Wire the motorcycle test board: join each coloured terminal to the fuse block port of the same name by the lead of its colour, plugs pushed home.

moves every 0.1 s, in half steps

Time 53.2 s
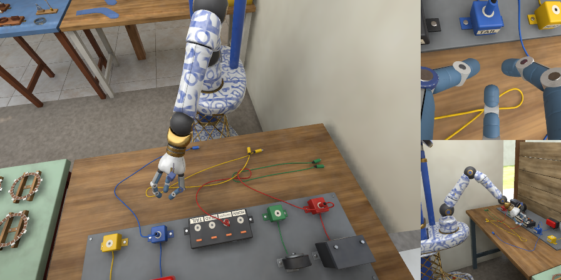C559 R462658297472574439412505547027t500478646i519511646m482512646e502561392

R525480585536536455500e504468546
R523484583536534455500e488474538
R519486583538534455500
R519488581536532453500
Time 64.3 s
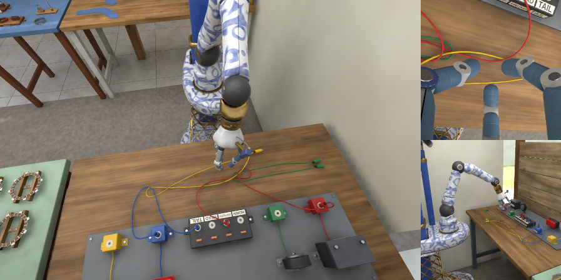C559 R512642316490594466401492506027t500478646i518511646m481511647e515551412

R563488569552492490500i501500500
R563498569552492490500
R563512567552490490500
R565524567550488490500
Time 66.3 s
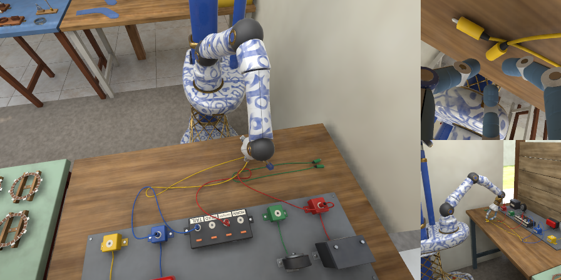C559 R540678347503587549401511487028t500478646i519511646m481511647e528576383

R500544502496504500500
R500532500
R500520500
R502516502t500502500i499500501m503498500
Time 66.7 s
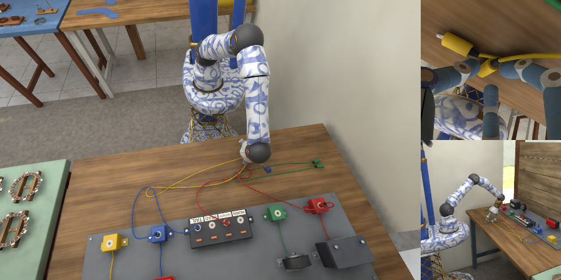C559 R540683347503588547401510488025t500478646i516510644m481511647e528579381

R502518504t500504500i500500502m505497500
R502520504t500504500i501500503
R502522506t500504500i502500503m505497499
R504522508t500499500m505497500
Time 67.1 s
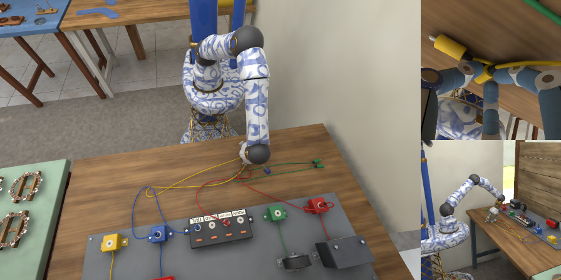C559 R540685346503589546401510488013t500482647i508507641m487508646e529580381

R504520510i509503505
Rm504497500
Rt500506498i505500504m507496496
Rt500513495i498496500m513492491
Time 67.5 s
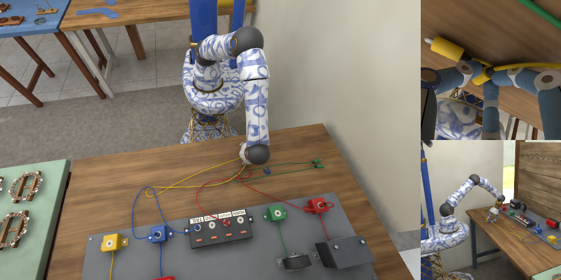C559 R540685346503589546401510488011t500481646i507506640m489506647e529580381

Rt500518492i492493496m519489486
Ri493493497
Rm515489489
R502508512t500522488i486488491m522485482
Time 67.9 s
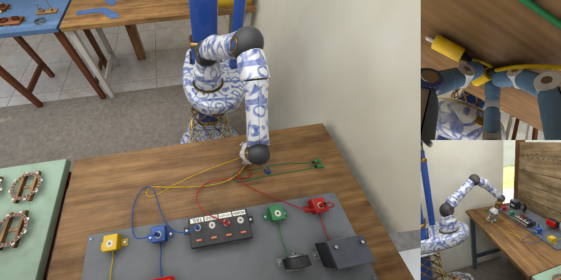C559 R540686346504588547401510488007t500483646i505507640m493507645e529580380

R502496512t500531479i476483479m532479468
R502480508t500532478i476482478m532479467
R502466504i475482477
R500464500t500531479
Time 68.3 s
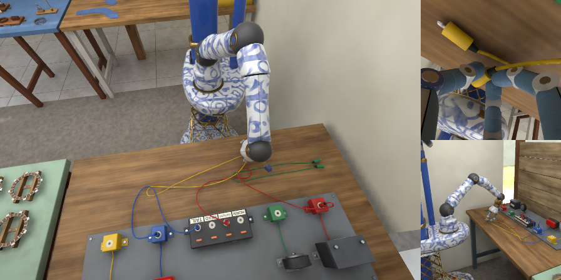C559 R541681347504588547401510488006t500484645i505507641m495507644e528578382

R500478500
R500492500
hold
hold
R498490500
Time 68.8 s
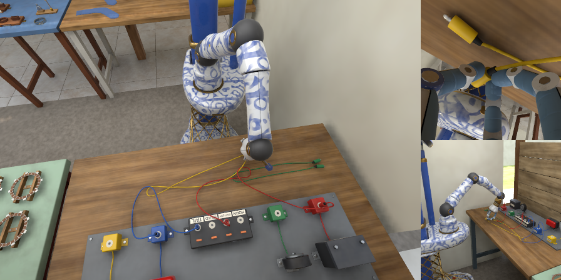C559 R540679347503588548401510488006t500484645i505507641m495507644e528577383

R498478500498500500500
R496450496490502500500
R490424492480502499500
R479410479470502499500
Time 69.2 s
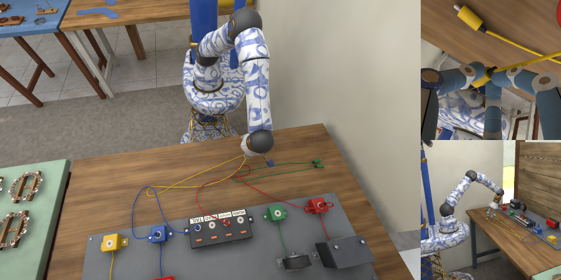C559 R539670346504591541401510488006t500484645i505507641m495507644e526569389

R467412465462502500500
R458426450456502500500
R452440444454502500500
R450452442452502500500
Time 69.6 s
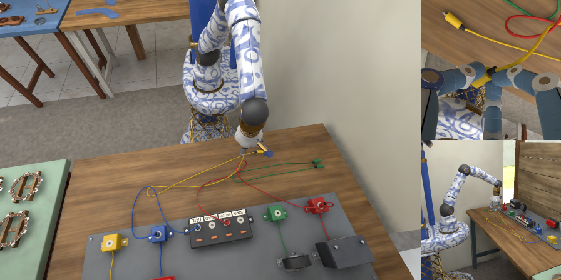C559 R533655338505599516401507487005t500484645i505507641m495507644e519557402

R450462440452500502500
R452468438450500502500
R453476436450500502500
R453482436450500502500
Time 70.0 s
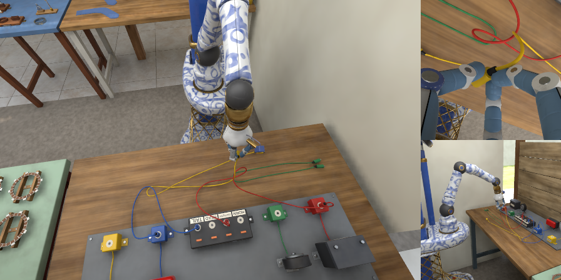C559 R521647322505597477401501485005t500484645i505507641m495507644e513552410

R453486434450500504500
R455490432450500504500
R457494430448500502500
R457500428448500502500
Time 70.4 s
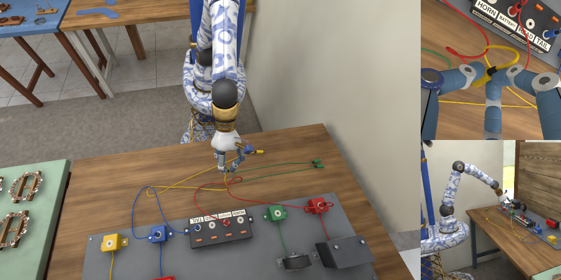C559 R512644307504583445401495485005t500484645i505507641m495507644e509550412

R455504424450500504500
R457510420452500506500
R461514414452500504500e421534431
R476520411452500502500e433550417
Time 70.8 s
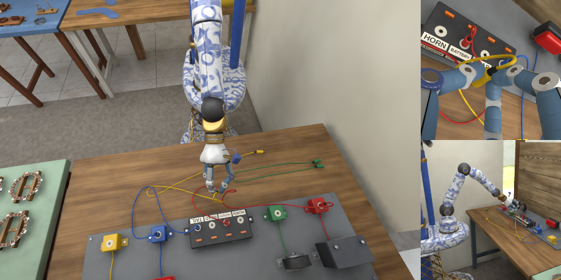C559 R503645290501560420402486488005t500484645i505507641m495507644e497554402

R490530410454500500500e452564408
R501536424462500500500e473566413
R512536444472498501500e491558430
R515526469484498499500
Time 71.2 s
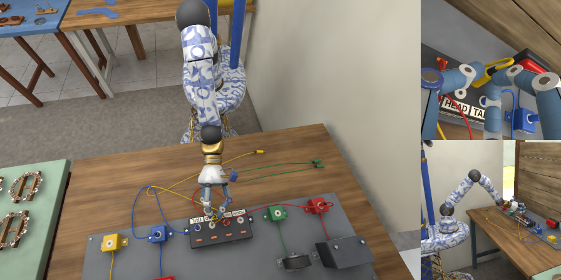C559 R503651274501537407402482491005t500484645i505507641m495507644e491566385

R513518484492500500500
hold
hold
hold
hold
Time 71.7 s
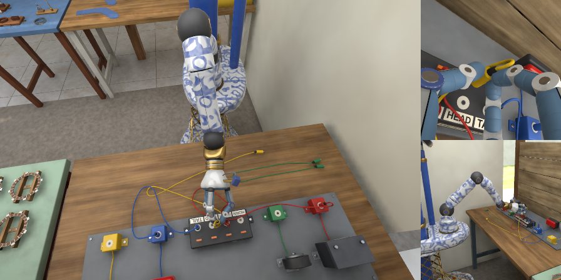C559 R504653272502534406402482492005t500484645i505507641m495507644e491569382

R486514499
R474530501498500500500
R474546501
R484552501
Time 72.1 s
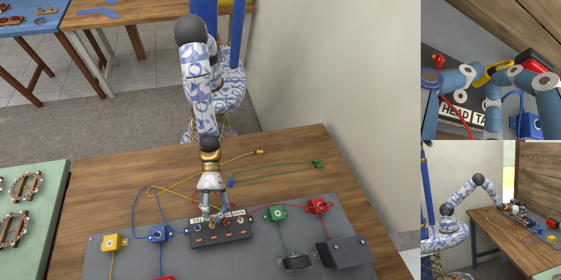C559 R501658272502533406402482492005t500484645i505507641m495507644e488572380

R494548502
R498536502
R498526500
R500520500
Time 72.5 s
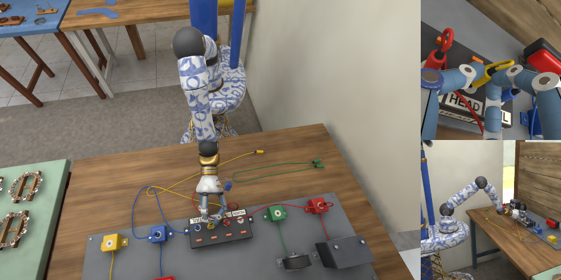C559 R500666273502533406402482492005t500484645i505507641m495507644e487578375

R500516500
R500514500500500500500
R498512498
R498508500
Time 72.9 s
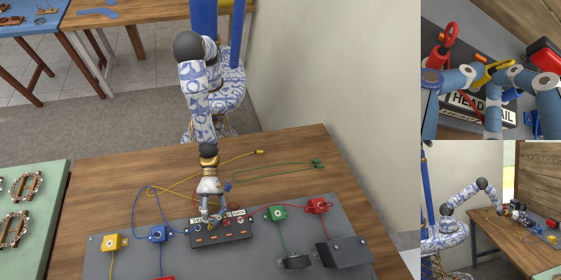C559 R500668272502532405402482492005t500485645i505507641m495507644e487579374

hold
hold
R498514500
R498524500
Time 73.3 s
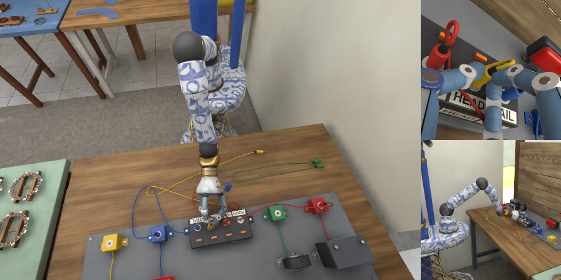C559 R500669273502532405402482492005t500485645i505507641m495507644e487580374

R498530500
R498536498
R498536498
hold
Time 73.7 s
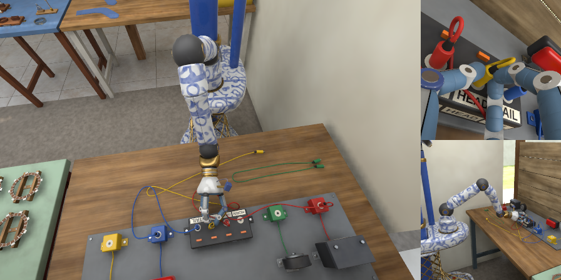C559 R500670273502530405402482492006t500485645i508507642m498508643e486582373

hold
Ri471481474m527478469
R496528496t500529481i471481475m528479470
R496514496t500522487i479485484m520484480
R496500496t500506497i495495498m501495496
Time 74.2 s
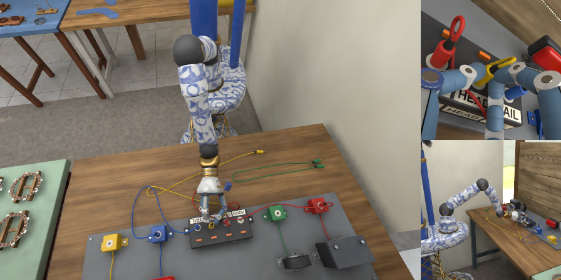C559 R500670273502530405402482492006t500485644i509507642m498508643e486581373

R496498496t500494502i509503504m486504503
R496498498t500493502i511504505m485505503
R496498506t500493502i512504505m486504503
R497496520502500500500t500495501i509503503m486503503
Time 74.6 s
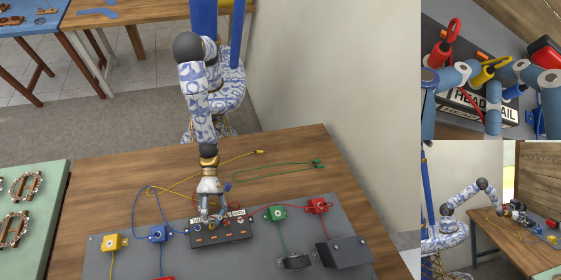C559 R500669273502533405402482492021t500479646i516510646m489511644e487579374

R502486550506502494500i507502502m486502503
R507478580513506484500t500499500i502501500m487501502
R518468599523510471500t500502500i499500500m496500501
R532468603534516459500i498499499m503499500
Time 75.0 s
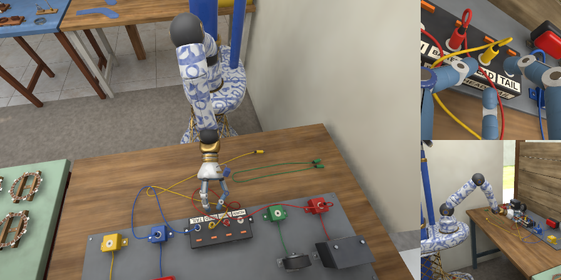C559 R501665288502541409400494495034t500476647i521512647m476512647e486569383

R540470600540520452500
R544474594544524448500
R547478588546526448500m502500500
R549480584548528448500
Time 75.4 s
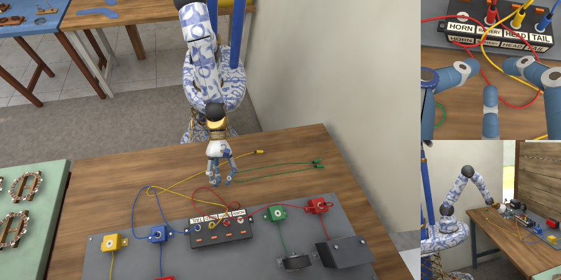C559 R509661305506561421404524511029t500478647i520511646m480511647e489555401

R551482582548530448500
R551484578550532450500
R555486576552532452500
R559484572552534452500
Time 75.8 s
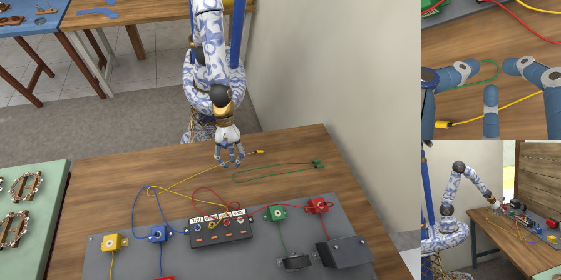C559 R521658324518582446426548548028t500478647i520511646m481511647e498548415

R557490574552536456500
R555496574554536460500
R561502572554534462500
R567508569555532464500
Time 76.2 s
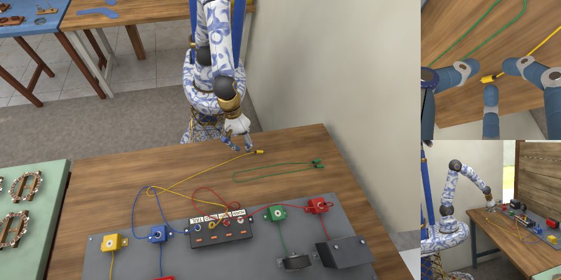C559 R533657340533590471457542580028t500478647i520511646m481511647e502547419

R574524563555530466500e505512466
R574542551551528470500e508520446
R555552524541524478500e511530430
R536552499531516485500
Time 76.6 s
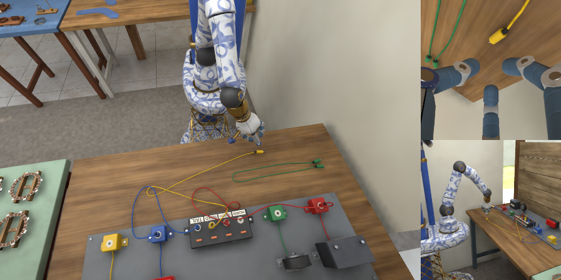C559 R546663350546588492479520596028t500478647i520511646m481511647e504551410

R516538489516508491500
R506520492
R502506498
hold
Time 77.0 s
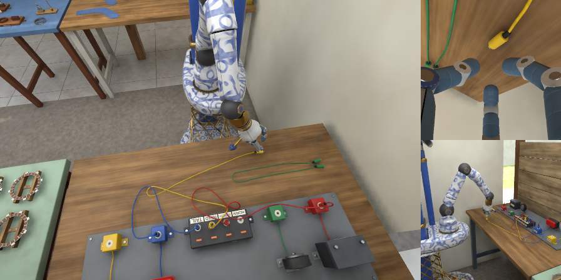C559 R550670349550586498485511598028t500478647i520511646m481511647e505554402

hold
hold
R504514500502502500500
R508530498502506502500
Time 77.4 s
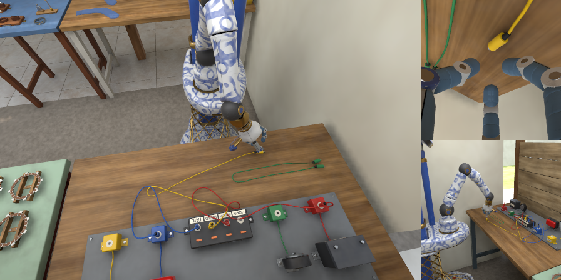C559 R550672349550586498486510599028t500478647i520511646m481511647e505555401

R508546498500508504500
R504552500500508504500
R502544500500506502500
R500532500
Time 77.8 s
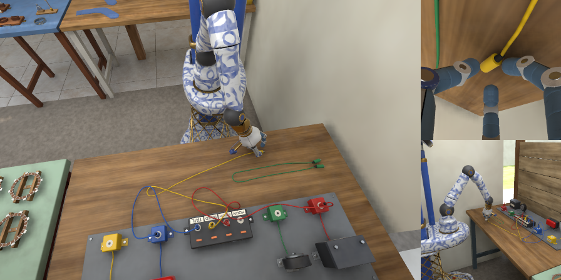C559 R551682349548588496491510599028t500478647i520511646m481511647e507559395

R500520500
R500514500t500503500i498499500m503498500
R500514498t500506500i497498501m505497500
R502516500m505497500
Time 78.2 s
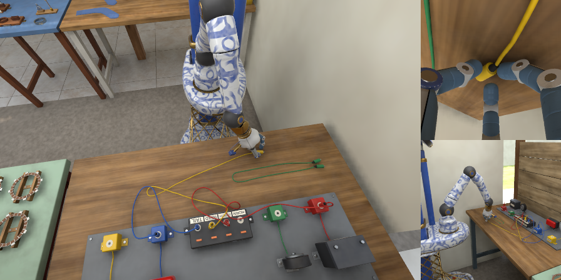C559 R550685349548588495491510599018t500482647i512508644m484510647e507560393

R504516498t500506499i500499502m505497499
R504516500t500500499i502500503m505497499
R504514500i505501504m505497500
Ri509502504m504497500
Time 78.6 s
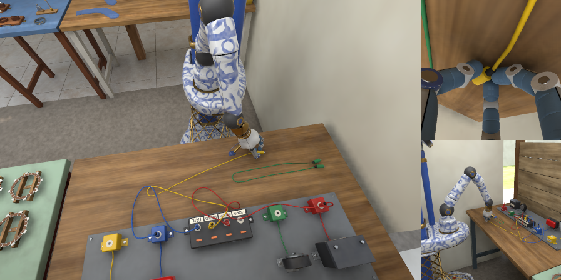C559 R550686349548588495491510599011t500481646i506506642m488507647e506561392

Rt500505499i504500503m503498498
Rt500511496i497496499m511494493
Rt500517492i490492494m517490487
Rt500517492i489491493m517489488
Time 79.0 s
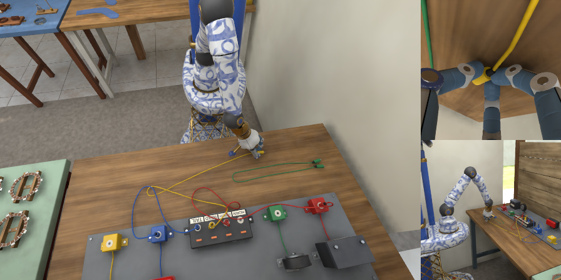C559 R551686348548587495491511599007t500483646i505506642m492507645e506561392

Rt500520489i486488489m518487486
R504500502t500529482i476483478m529481473
R502486502t500532479i473481473m532479468
R492452500498498502500m531479468
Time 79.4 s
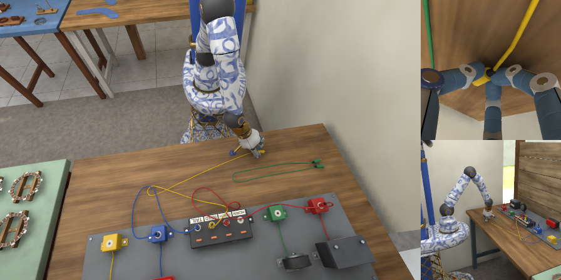C559 R551684348548588495491510599005t500484646i505506642m494507644e507561392

R476422495494496504500t500527483i477484479m526481475
R447414486488492508500t500525486i480485483m523483479
R415422477482490511500t500527483i477483479m527481475
R393436470477488513500t500530480i474481474m529479470
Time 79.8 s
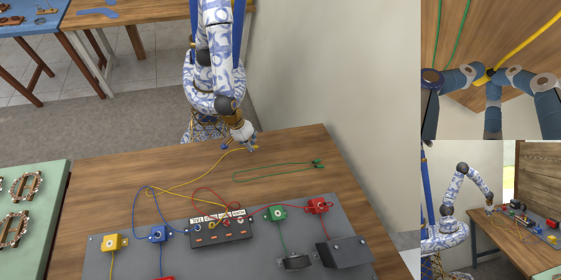C559 R537667345543589488484521597006t500484645i505506642m494507644e504552406

R385448467477488513500t500532479i472481472m531478468
R381458463477486515500
R379466463475486517500
R379472461473486521500
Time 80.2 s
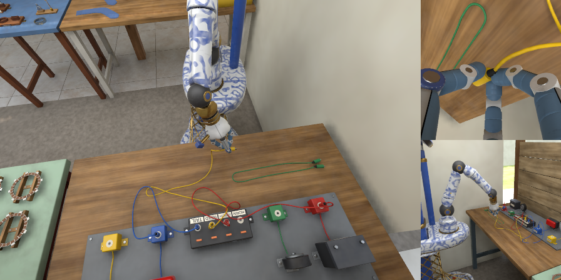C559 R512658337535591476472534590005t500485645i505507642m494508644e498549413

R380474459473486523500
R382476459473486523500t500528482i475482476m528480472
R382480457473486525500t500531479i472480472m531478468
R382482457473486527500
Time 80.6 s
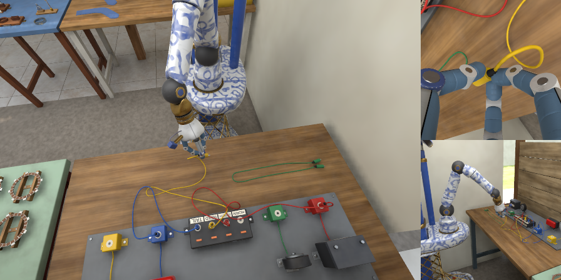C559 R487654328523590462456544578005t500485645i505507642m494508644e493548415

R382486455473486529500
R382488455475488531500
R384488451475488533500
R386490449475486533500
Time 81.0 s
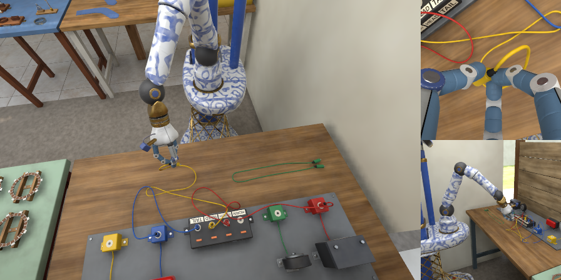C559 R465651320510586450441546567005t500485645i505507642m494508644e488550411

R386492447477488535500
R386494445479488535500
R388494444479488535500e443526476
R390496440480490537500e435532475
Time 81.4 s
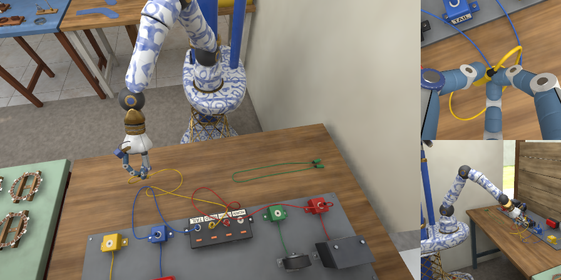C559 R437650307494577437422536552005t500485645i505507642m494508644e478555405

R390498436481490537500e431538475
R397500428482490537500e427546471
R399502422485492535500
R405506412485492535500
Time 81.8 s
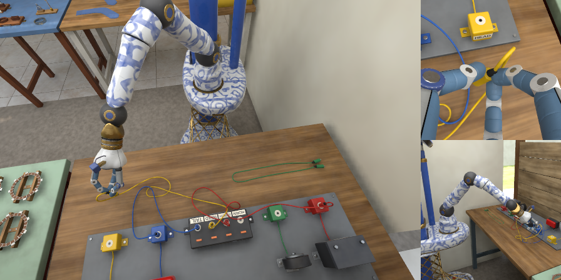C559 R415650292480567429412519543005t500485645i505507642m494508644e464564398

R418512403487492535500
R440518390487494533500
R471522381489496532500
R511528384491496530500
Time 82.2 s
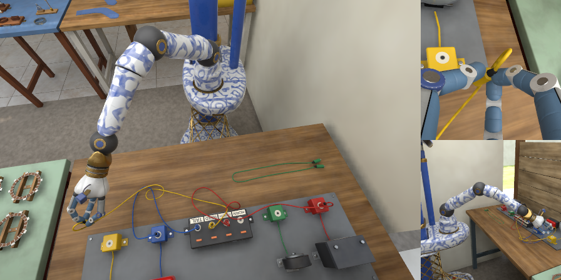C559 R404654269469556423407500537005t500485645i505507642m494508644e457581385

R544530396493496526500
R555524422493498520500
R550516448495498514500
R533508471
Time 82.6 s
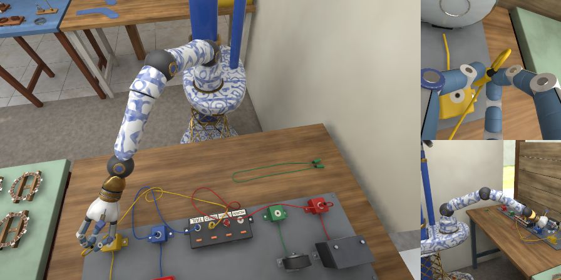C559 R413658255464549421407488535005t500485645i505507642m494508644e463592374

R519504485t500527484i477483479m526481475
R510502492498500502500t500523487i481485484m522483480
hold
hold
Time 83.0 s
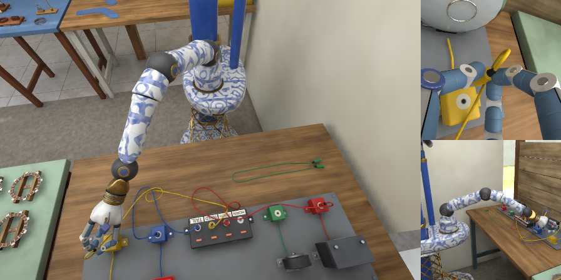C559 R415658254463548420407488535006t500485646i505507642m494508644e464594373

hold
R501506514
R501514528498500504500
R501522528496500506500
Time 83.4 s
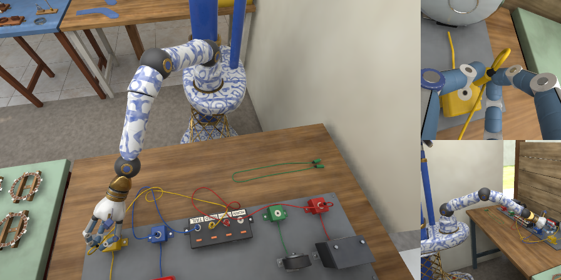C559 R415660257463548420407487535006t500485646i505507642m494508644e460593376

R503528518496500506500
R504528508
R502522504
R500520502
